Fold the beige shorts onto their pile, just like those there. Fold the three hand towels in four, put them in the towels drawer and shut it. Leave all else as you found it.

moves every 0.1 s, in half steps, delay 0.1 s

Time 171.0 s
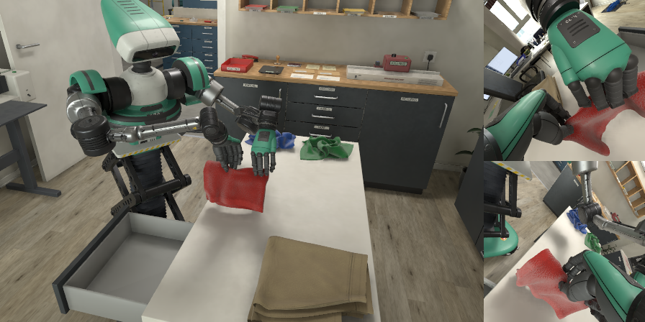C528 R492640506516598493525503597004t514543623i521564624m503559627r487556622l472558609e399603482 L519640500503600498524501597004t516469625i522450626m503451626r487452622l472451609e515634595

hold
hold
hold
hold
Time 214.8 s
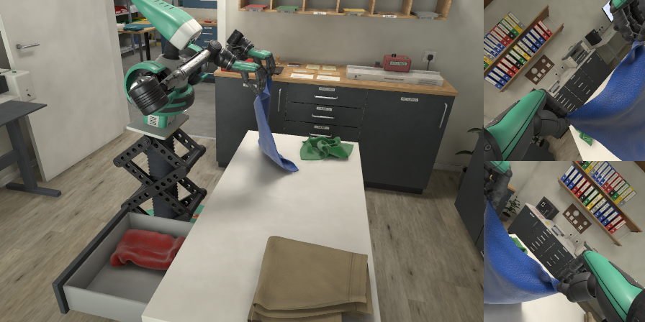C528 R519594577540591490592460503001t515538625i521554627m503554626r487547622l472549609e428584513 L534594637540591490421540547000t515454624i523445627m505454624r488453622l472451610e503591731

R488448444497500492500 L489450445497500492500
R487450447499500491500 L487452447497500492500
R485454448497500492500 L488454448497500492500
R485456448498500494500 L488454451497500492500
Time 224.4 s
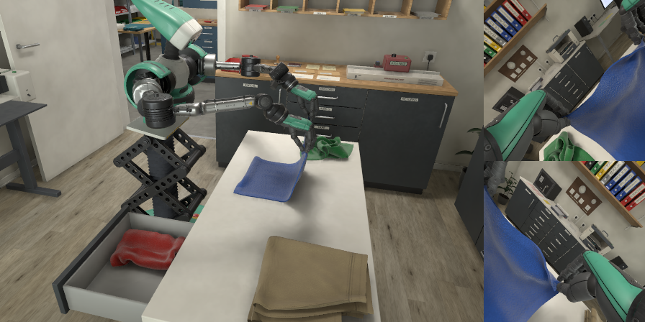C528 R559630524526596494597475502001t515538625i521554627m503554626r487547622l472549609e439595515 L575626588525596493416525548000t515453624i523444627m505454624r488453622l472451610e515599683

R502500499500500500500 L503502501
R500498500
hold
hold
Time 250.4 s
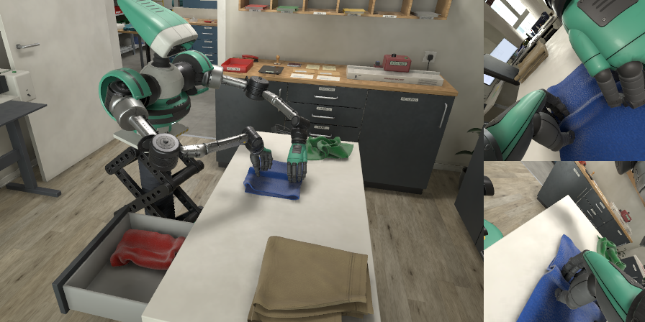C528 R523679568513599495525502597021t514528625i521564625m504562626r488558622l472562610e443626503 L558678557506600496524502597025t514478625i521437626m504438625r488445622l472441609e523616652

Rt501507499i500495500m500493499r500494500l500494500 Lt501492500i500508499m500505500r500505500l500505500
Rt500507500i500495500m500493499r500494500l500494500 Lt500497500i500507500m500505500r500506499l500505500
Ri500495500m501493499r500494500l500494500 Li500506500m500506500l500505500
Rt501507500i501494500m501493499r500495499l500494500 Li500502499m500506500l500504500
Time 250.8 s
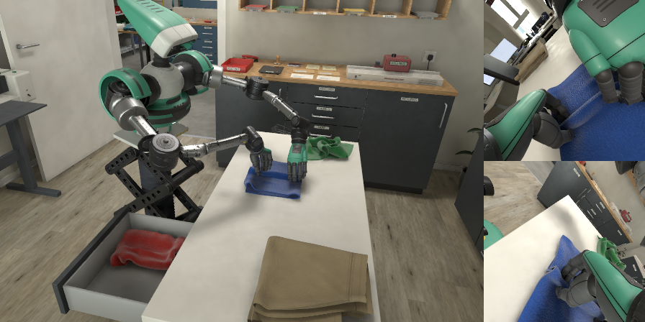C528 R523679569513599495525502597012t514531625i520560626m503557626r488551622l472555610e443626503 L558678557507600496524502597019t515476625i521443627m504442626r487451622l472448609e523616652

Rt501503499i501493499m500493499 Lm500507499r500502500
Rt501513497i500494498m500495498r500500499l500499499 Lt500496499m501508499
Rt503527491i499488495m501491496r500499500l500500499 Lt501482496i500510497m501505497
Rt504538484i499483493m501489494 Lt502470491i499516494m501507495
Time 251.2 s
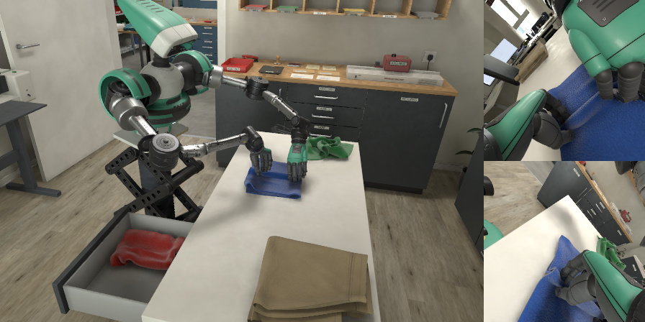C528 R523679568513599495525502597009t514532626i521556626m503555627r488549621l472550609e443625503 L558678557507600496524502597017t515477625i521444626m504446627r487453622l472451609e523616652

Rt505538482i499482492m501487493r500499500 Lt503463486i499519492m501508495
Rt504536483m501487493 Li499518492
Ri496484493 Lm500509495
R497510499 Lt503468486i501519492m500510495
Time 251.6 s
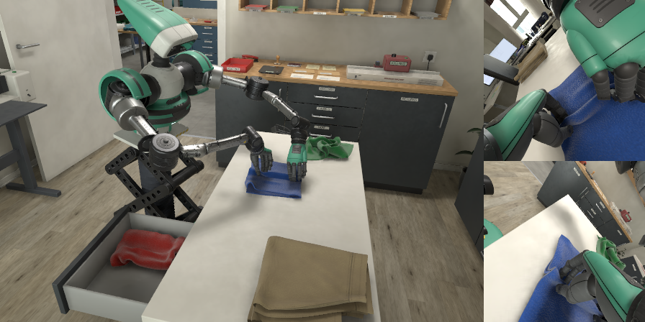C528 R523679568514599494525502597004t517536625i525554625m504555627r487549622l472550609e443625503 L558678557506600496525502597007t515469624i518448625m505447625r487453622l472451609e523616653

Lt503467486
Lt503467486i500520492m501511495
hold
L502512503t503466485m501511495
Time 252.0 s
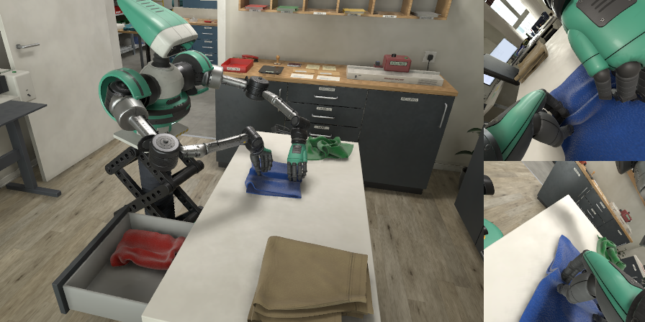C528 R523679568514599494525502597004t514537625i518555625m503556627r487549622l472550609e443625503 L558678557506600496524502597006t516469624i521449626m503448625r487453622l472451609e523616652

Lt503465485i499520491m502512495
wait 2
Lt503464485
Li498520491
L503512505t503463485
Lm501512494
Lt503463484
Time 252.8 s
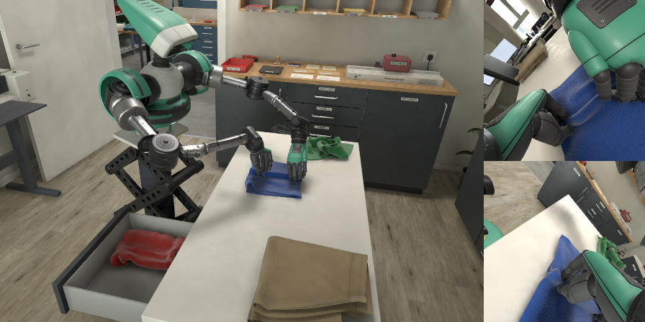C528 R523679568514599494525502597004t514537625i518555625m503556627r487549622l472550609e443625503 L558678557506600496525502597006t516470625i521450626m502449626r487453622l472451609e523616652

Li498521490m502513494
Lt504462484
hold
hold
L503512505
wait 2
R499502498 L502504503
R499492498 L502494503
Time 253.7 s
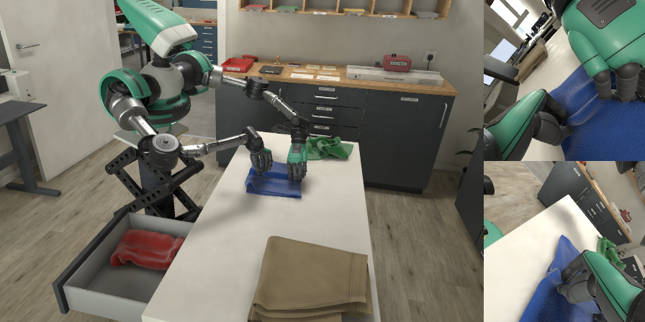C528 R523679568513599494525502597004t514537624i518555625m503556627r487549622l472550609e443625503 L558678557506600496525502597005t516470625i521450626m501450626r487453622l472451609e523616653

R500474500 L502476503
R498454501 L500458504
R494444502i501483492 L498446504
R494442502498500501500e503468491 L497442502e505470508
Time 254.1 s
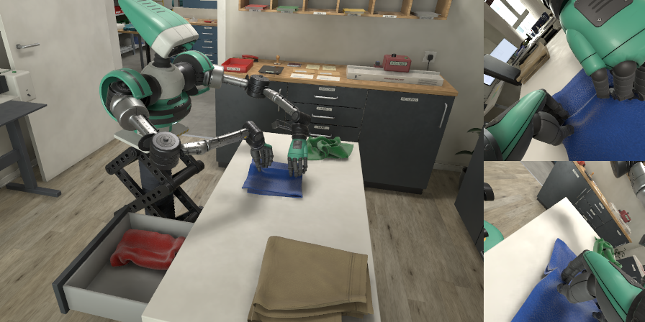C528 R523671568513599494525502597004t513537624i517555625m503557627r487549622l472550609e443622501 L558671558506600497524502597005t516470625i521449626m501450626r487453622l472451609e523613655

R494444502 L496444500
R494444502 L496444500
R491444501 L493446500
R489444498 L491444497
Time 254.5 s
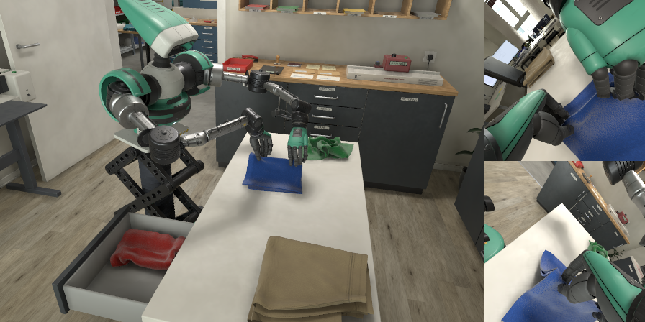C528 R521658568513599493524503597004t513537624i516555625m503557627r487549622l472550609e444616500 L556658558506600496524502597005t516470625i521449626m501450626r487453622l472451609e524607656

R484444494 L484442494
R477444491 L480444491
R475444487 L479444490
R474448486e485474481 L479448490e502472496
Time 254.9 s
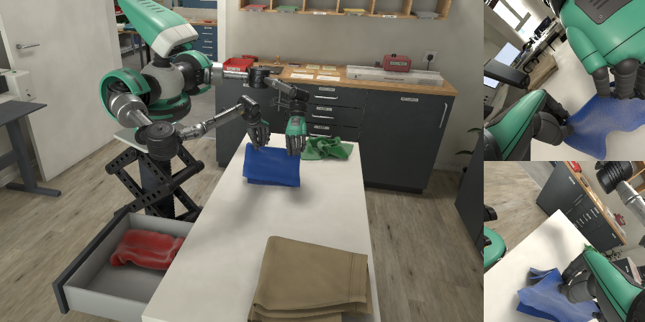C528 R517646566513599494525503597004t513537624i517555625m503557627r487549622l472550609e442612497 L552646556506600496524502597005t516470625i521449626m501450626r487453622l472451609e525603657

R481460489 L484460489
R487476494 L488474493
R493490497
R497496499
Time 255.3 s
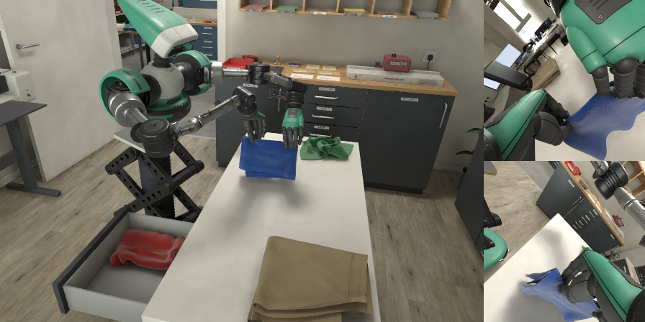C528 R514640564513599494524503597004t513537624i517555625m503557627r487549622l472550609e440609495 L550640555506600496525502597005t516470625i521449626m501450626r487453622l472451609e525600656

hold
hold
hold
hold
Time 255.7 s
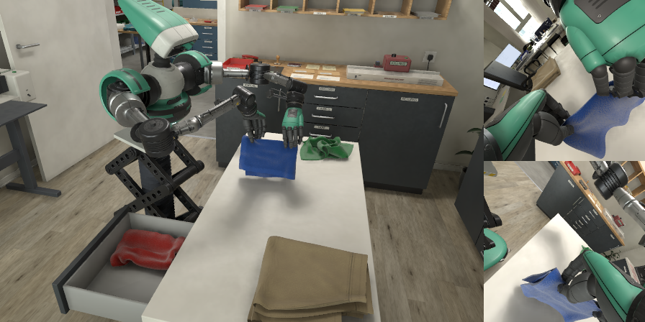C528 R514640564512599494524503597004t513537624i517555625m503557627r487549622l472550609e440609495 L550640555506600496525502597005t516470625i521449626m501450626r487453622l472451609e525600656

hold
hold
hold
hold
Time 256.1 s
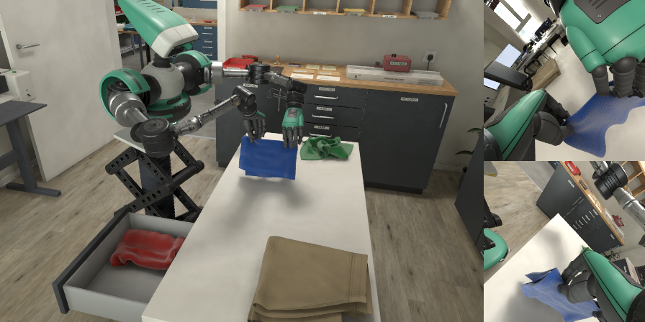C528 R514640564512599494524503597004t513537624i517555625m503557627r487549622l472550609e440609495 L550640555506600496525502597005t516470625i521449626m501450626r487453622l472451609e525600656

hold
hold
hold
hold
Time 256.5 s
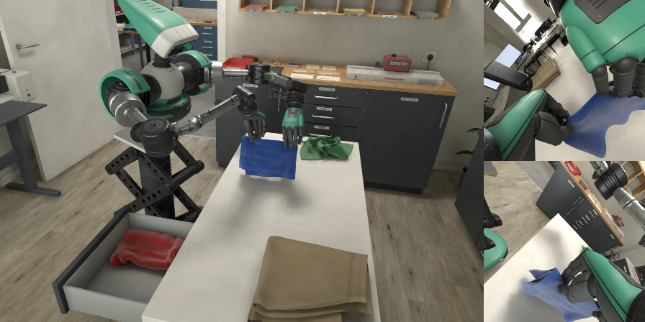C528 R514640564512599494524503597004t513537624i517555625m503557627r487549622l472550609e440609495 L550640555506600496525502597005t516470625i521449626m501450626r487453622l472451609e525600656

hold
hold
hold
hold
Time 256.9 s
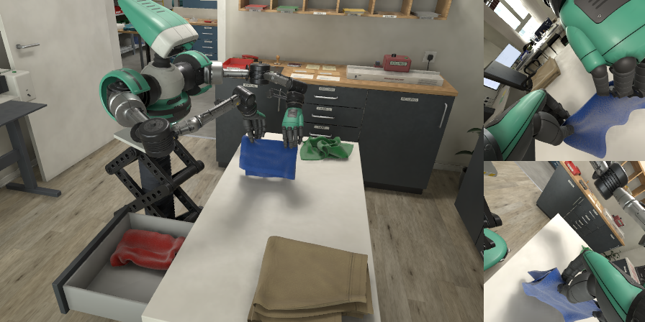C528 R514640564512599494524503597004t513537624i517555625m503557627r487549622l472550609e440609495 L550640555506600496525502597005t516470625i521449626m501450626r487453622l472451609e525600656

hold
hold
hold
hold
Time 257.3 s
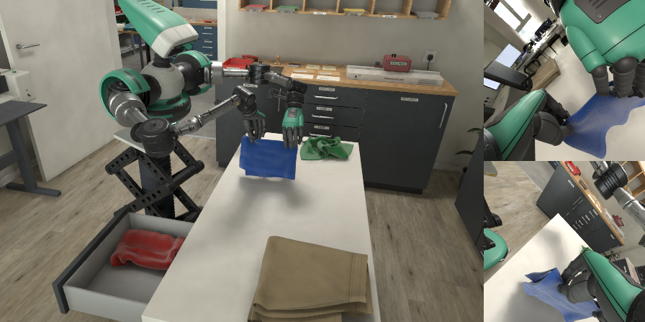C528 R514640564512599494524503597004t513537624i517555625m503557627r487549622l472550609e440609495 L550640555506600496525502597005t516470625i521449626m501450626r487453622l472451609e525600656

hold
hold
hold
hold
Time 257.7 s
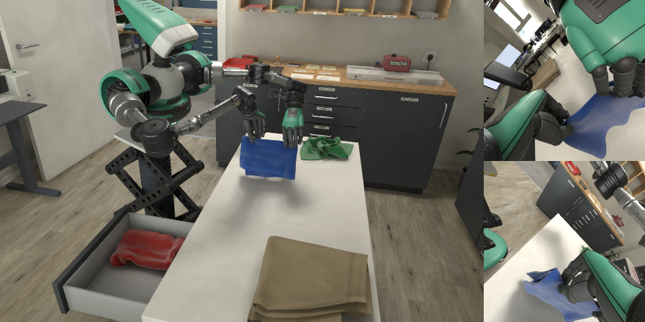C528 R514640564512599494524503597004t513537624i517555625m503557627r487549622l472550609e440609495 L550640555506600496525502597005t516470625i521449626m501450626r487453622l472451609e525600656

hold
hold
hold
hold
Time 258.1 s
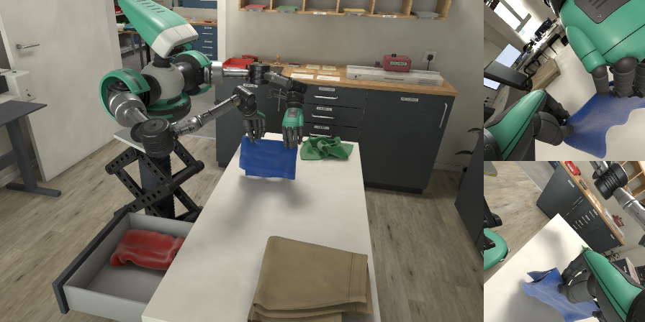C528 R514640564512599494524503597004t513537624i517555625m503557627r487549622l472550609e440609495 L550640555506600496525502597005t516470625i521449626m501450626r487453622l472451609e525600656

hold
hold
B499499499
B495493496
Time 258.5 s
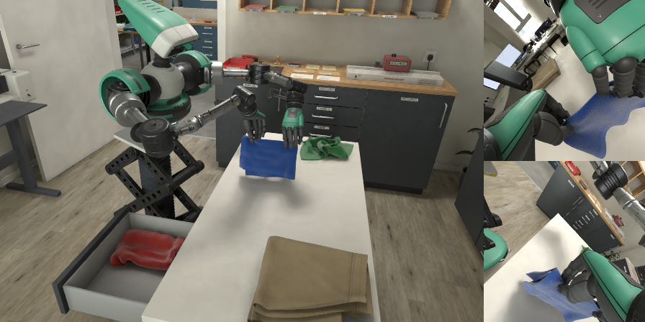C528 R514640564512599493525503597004t513537624i517555625m503557627r487549622l472550609e440609495 L550640555506600496525502597005t516470625i521449626m501450626r487453622l472451609e525600656

B489485492
B483477487
B477470482
B473464479
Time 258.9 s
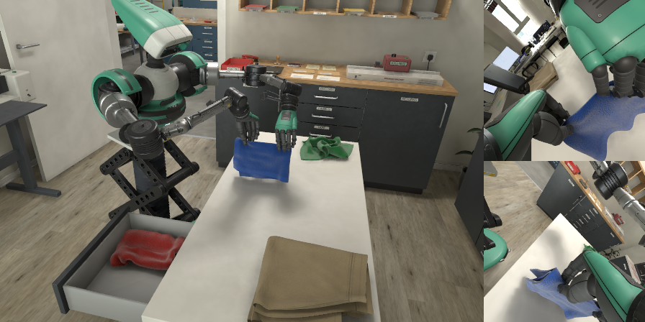C528 R503640556512599493528503596004t513537624i517555625m503557627r487549622l472550609e425609489 L538641545505600496528502596005t516470625i521449626m501450626r487453622l472451609e516600647

B470460477
B469458476
B469459476
L500498500 B471461477
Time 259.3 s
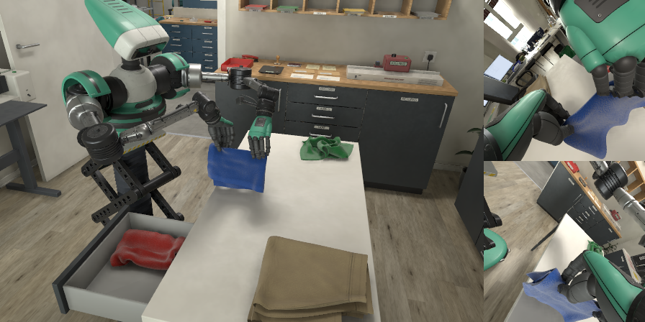C528 R478640541512599492535503594004t513537624i517555625m503557627r487550622l472550609e396609480 L512640528506600496535502594005t517469625i521449626m501450626r487453622l472451609e498600631

B473465479
B478470482
B483478486
R504502502 L506502501500500500500 B489486491
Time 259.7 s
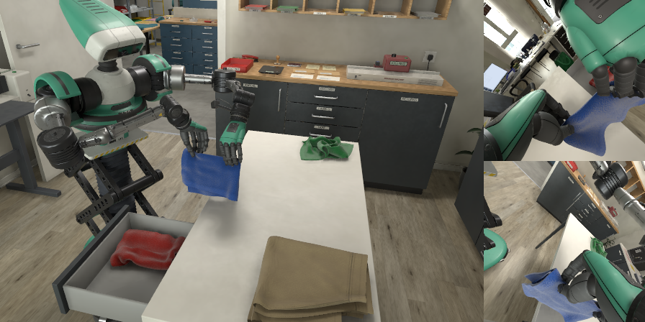C528 R458640531512599492540503592004t512537624i517555625m503557627r487550622l472550609e374609475 L492640516506600496540502592005t517469625i521449626m501450626r487453622l472451609e484600620

B496493496
B503491495
B508480488
B511465480
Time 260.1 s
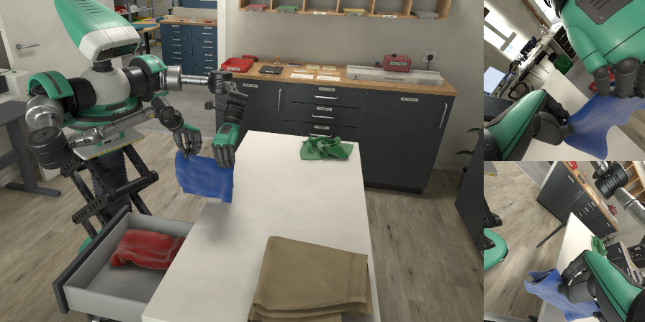C528 R456640527511599491542504591004t512537624i517555625m503557627r487550622l472550609e369609470 L489640511505600495542503591005t517469625i521449626m501450626r487453622l472451609e482600613

B515453473
Ri503483493 B517446469
B517445468
B515449470
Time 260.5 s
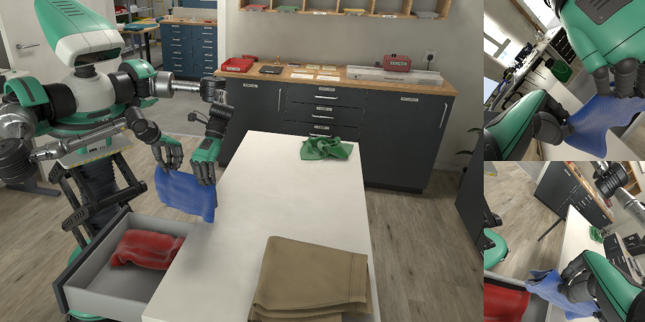C528 R439641495510599491550503587004t514537624i521555625m503557627r487550622l472550609e349609449 L471640476505600495550502587005t517469625i521449626m501450626r487453622l472451609e474600581

B513459475
B510471482
B505486491
hold
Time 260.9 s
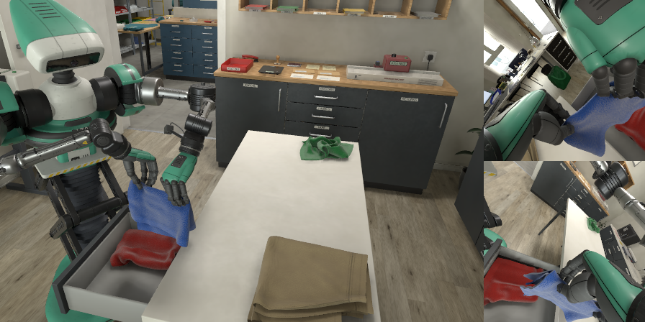C528 R428641478510599490555502584004t514537625i522555625m503557627r487550622l472550609e336609437 L458640457505600495555501584005t518469625i521449626m501450626r487453622l472451609e468600562

hold
hold
hold
hold
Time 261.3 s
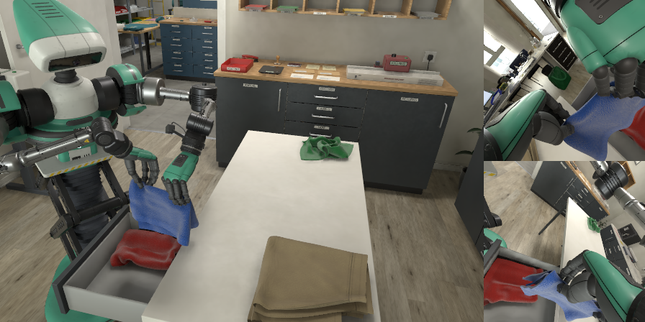C528 R429640480510599490554503584004t514537625i522555625m503557627r487550622l472550609e336609438 L460640459505600495554502584005t518469625i522449626m501450626r487453622l472451609e469600563

hold
hold
hold
hold
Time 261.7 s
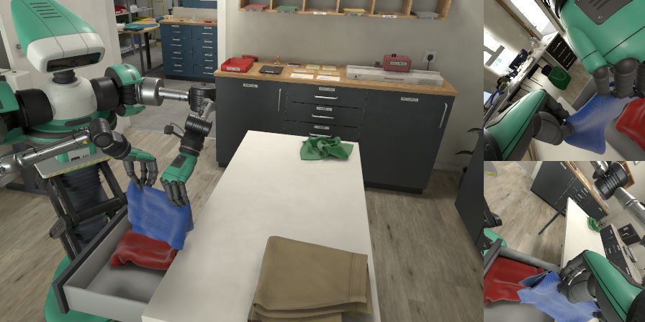C528 R429640479510599490554503584004t514537625i522555625m503557627r487550622l472550609e336609437 L459640459505600495555502584005t518469625i522449626m501450626r487453622l472451609e469600562

hold
hold
L500500500
hold
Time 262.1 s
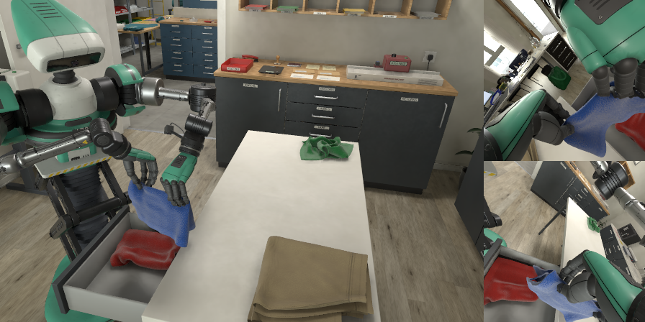C528 R429640479510599490554503584004t514537625i522555625m503557627r487550622l472550609e336609437 L459640459505600495555502584005t518469625i522449626m501450626r487453622l472451609e469600562

hold
hold
hold
hold
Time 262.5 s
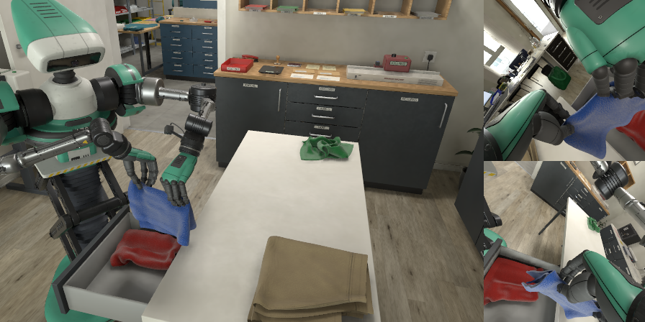C528 R429640479510599490554503584004t514537625i522555625m503557627r487550622l472550609e336609437 L459640459505600495555502584005t518469625i522449626m501450626r487453622l472451609e469600562

hold
hold
hold
L500498500
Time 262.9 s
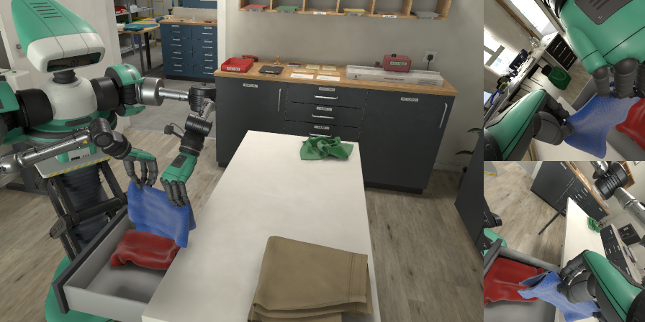C528 R429640479510599490554503584004t514537625i522555625m503557627r487550622l472550609e336609437 L459640459505600495555502584005t518469625i522449626m501450626r487453622l472451609e469600562

hold
hold
hold
hold
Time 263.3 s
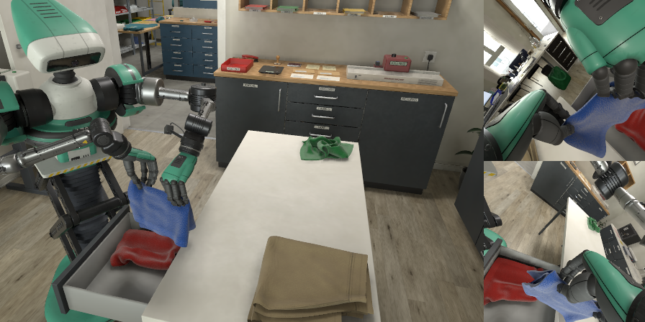C528 R429640479510599490554503584004t514537625i522555625m503557627r487550622l472550609e336609437 L459640459505600495555502584005t518469625i522449626m501450626r487453622l472451609e469600562

hold
hold
hold
hold
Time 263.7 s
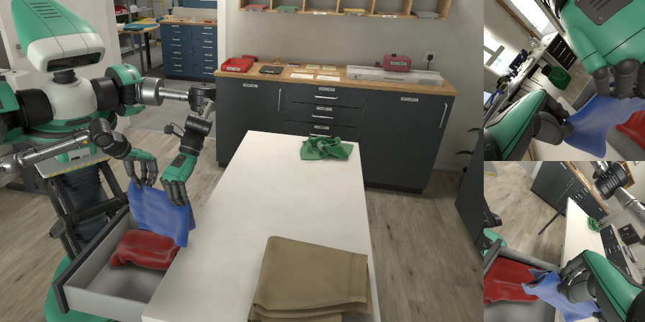C528 R429640479510599490554503584004t514537625i522555625m503557627r487550622l472550609e336609437 L459640459505600495555502584005t518469625i522449626m501450626r487453622l472451609e469600562

hold
hold
hold
hold
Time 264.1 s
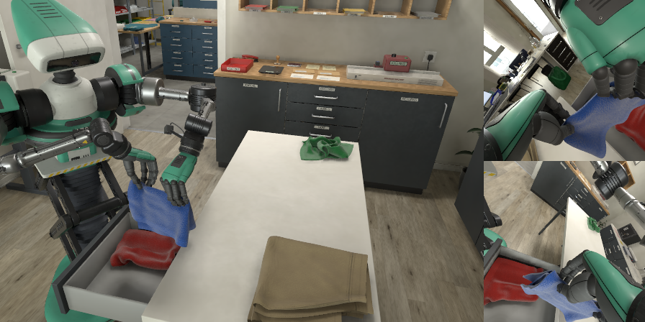C528 R429640479510599490554503584004t514537625i522555625m503557627r487550622l472550609e336609437 L459640459505600495555502584005t518469625i522449626m501450626r487453622l472451609e469600562

hold
hold
hold
hold
